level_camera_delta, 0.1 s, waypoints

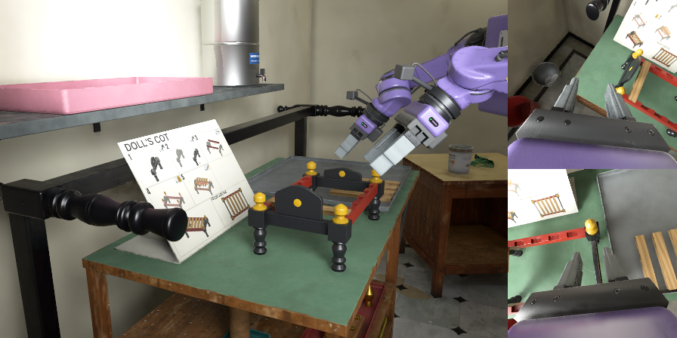R 249 257 1208, -56 78 27, 44 1 90, 40. L 213 177 746, -70 71 6, 9 0 100, 50. Base. Camera 1204, 0 25 97, 100 1 0

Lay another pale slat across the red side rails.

R534528562499502498500 L500500500500500500500 B500500500
